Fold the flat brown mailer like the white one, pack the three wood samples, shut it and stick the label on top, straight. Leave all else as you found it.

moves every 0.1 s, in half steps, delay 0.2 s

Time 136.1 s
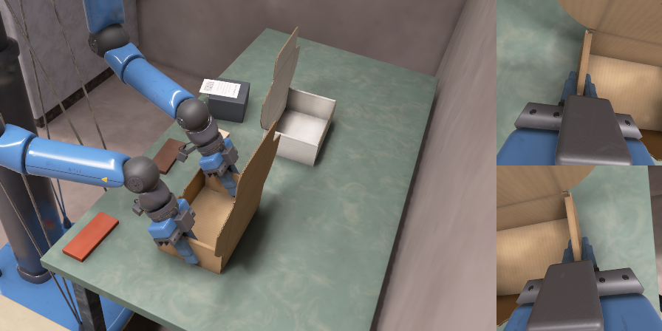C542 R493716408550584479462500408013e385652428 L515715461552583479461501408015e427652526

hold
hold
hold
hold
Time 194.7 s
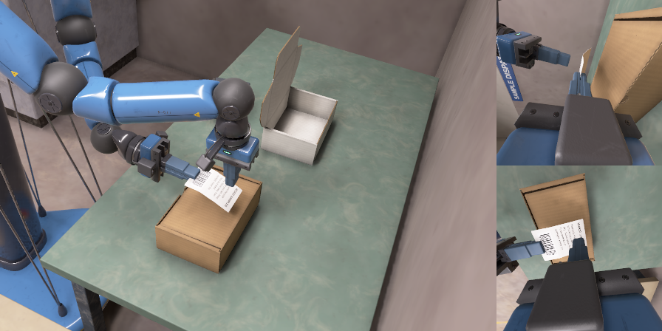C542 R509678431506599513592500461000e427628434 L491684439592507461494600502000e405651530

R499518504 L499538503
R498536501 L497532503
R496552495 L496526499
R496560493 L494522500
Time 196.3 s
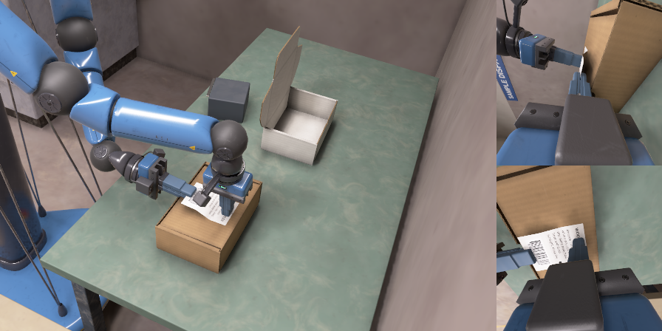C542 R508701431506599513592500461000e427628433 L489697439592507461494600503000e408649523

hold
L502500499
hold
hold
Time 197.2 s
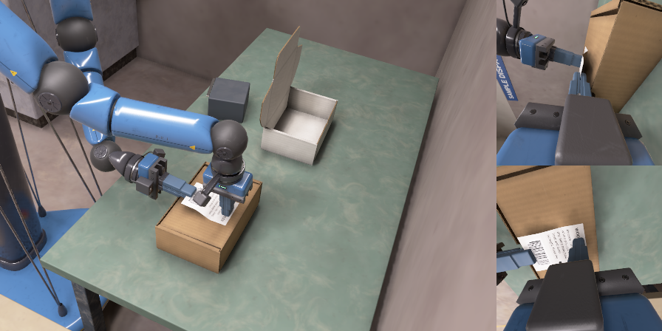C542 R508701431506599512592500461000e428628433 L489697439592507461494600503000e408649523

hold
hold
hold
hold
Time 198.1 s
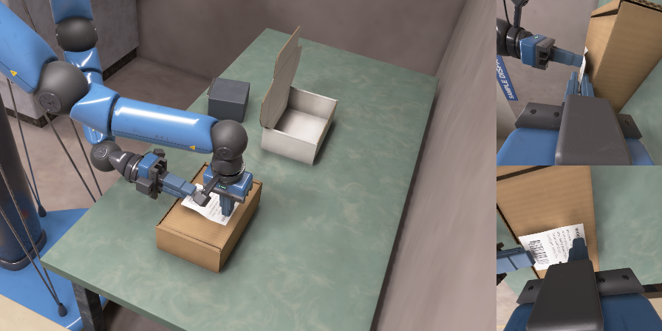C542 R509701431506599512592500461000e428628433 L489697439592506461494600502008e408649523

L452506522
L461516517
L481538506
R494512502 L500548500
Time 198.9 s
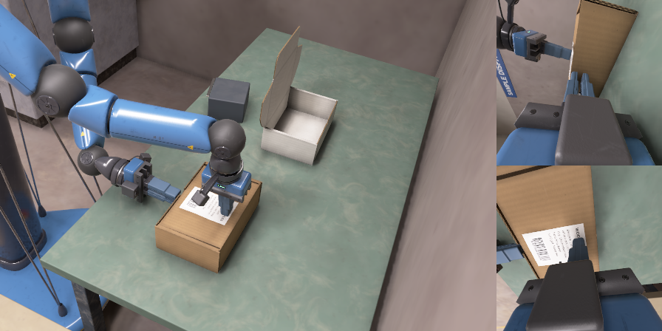C542 R507701431507599512592499461000e426629434 L480706443592506461494600502009e406650524

R465512515
R465512515
R465512515
R466512513
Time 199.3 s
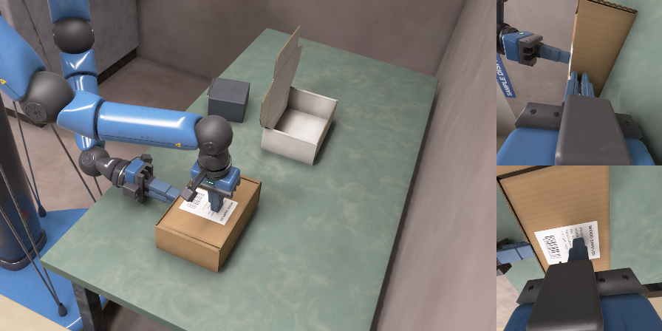C542 R502701434507599512592498461000e419635435 L480706443592507461494600503009e406649523

R464512514
R464512514
R465512515
R465512515
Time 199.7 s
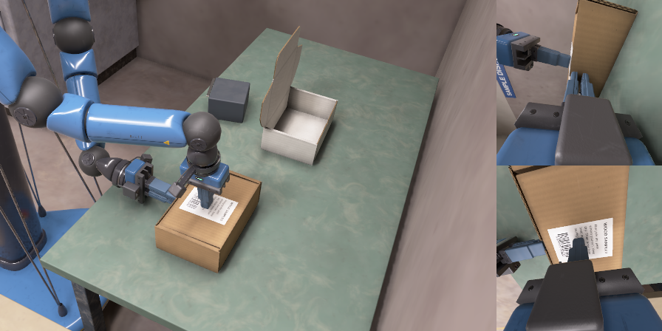C542 R496701436507599512592498461000e413639437 L480706443592507461494600503009e406649523

R465512515
R470506512
R479488507
R488472495503500501540 L498498501
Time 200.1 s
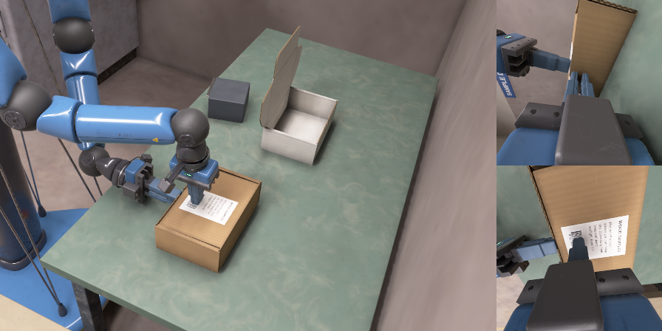C542 R490701439507599512592498461000e407642438 L480706443592507461494600503009e406649523

R490462470503502495540 L480494511
R483464447503504489540 L469488522502500499540
R477466430501504483540 L479480540502500499540
R474470420500504481540 L496472554500500500540
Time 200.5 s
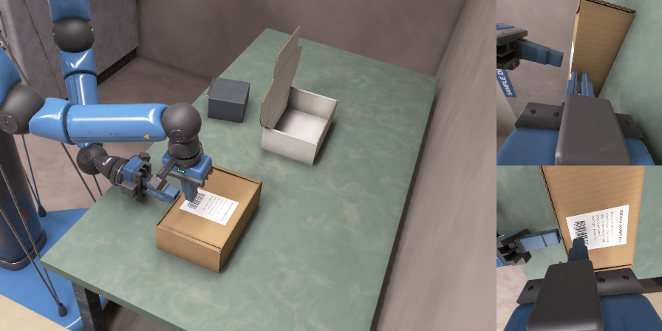C542 R487695435510599513592497460000e403644437 L478705444592507461493600503008e405650525

R474470418502504480540 L510468562499500498540
R476470419502504480540 L515468565499500498540
R477472421500504481540 L516468564500500500540
R479476429501502483540 L513472555500500500540
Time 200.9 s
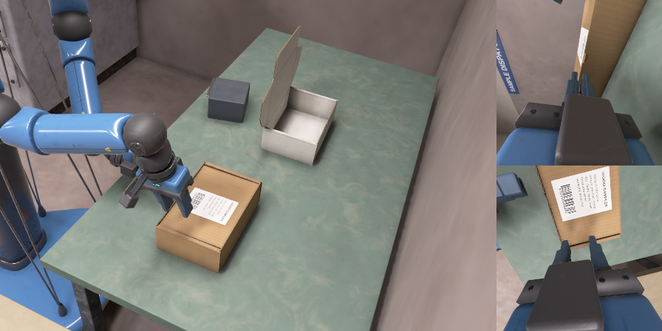C542 R481688417525596514589484457045e394648433 L477699456592507461494600503008e400652541

R484482451501502489527 L508480537499500498540
R491490471500502494500 L505488522499500498540
R496496489 L503494510500500500540
L501500504500500500540
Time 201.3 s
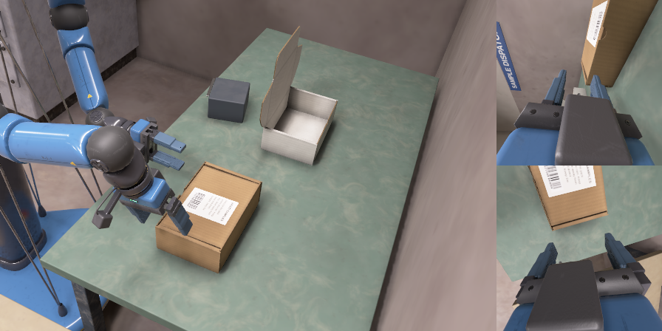C542 R477683404535593514586474455094e388649431 L480694467592507461494600503048e395652552

L500502500500500500540
R500500500 L500500500500498500540
hold
hold
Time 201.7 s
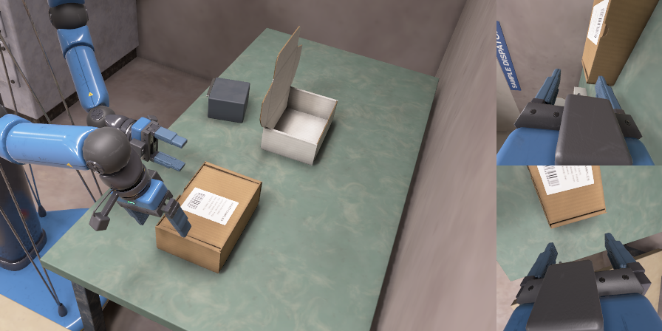C542 R477683403536592514585474455094e387649430 L480694467592507461494600503075e394652553

hold
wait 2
R501500502
hold
R499498503
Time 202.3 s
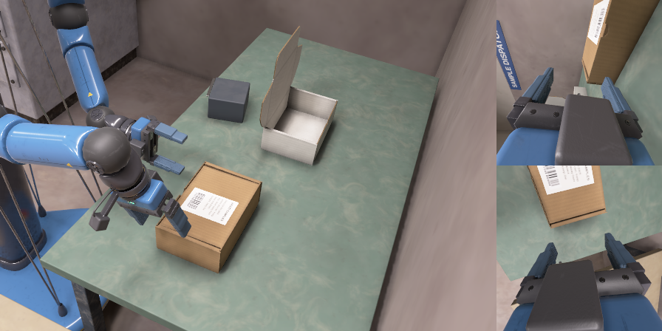C542 R477683403536592514585474455094e387649430 L480694467592507461494600503094e394652553

hold
R500500500
hold
hold
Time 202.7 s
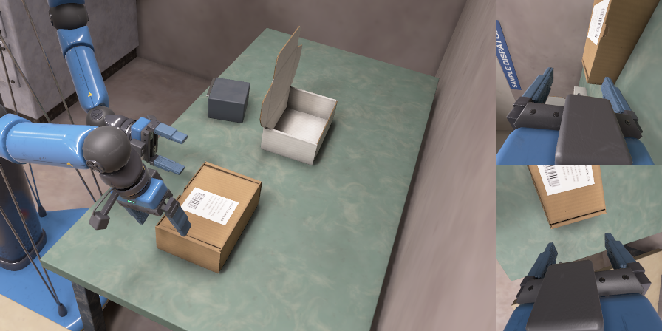C542 R477683404536592514585474455094e387649431 L480694467592507461494600503094e394652553

hold
hold
hold
hold
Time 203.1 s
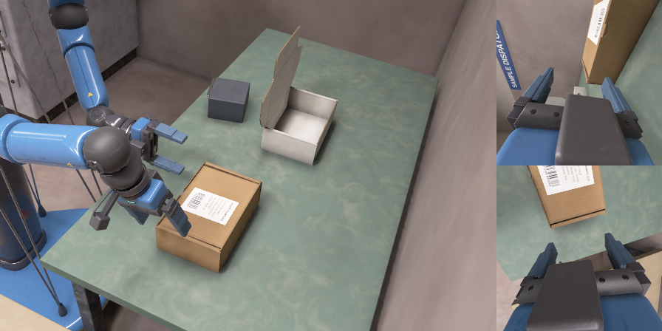C542 R477683404536592514585474455094e387649431 L480694467592507461494600503094e394652553

hold
hold
hold
hold
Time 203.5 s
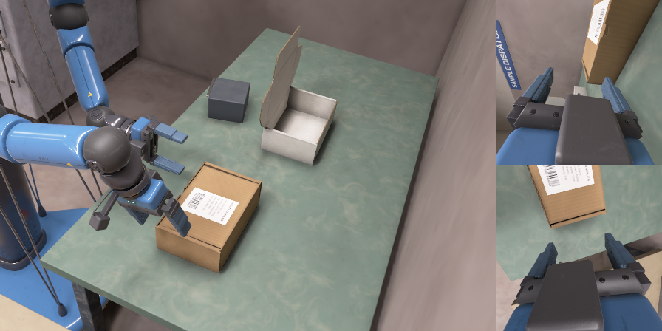C542 R477683404536592514585474455094e387649430 L480694467592507461494600503094e394652553

done
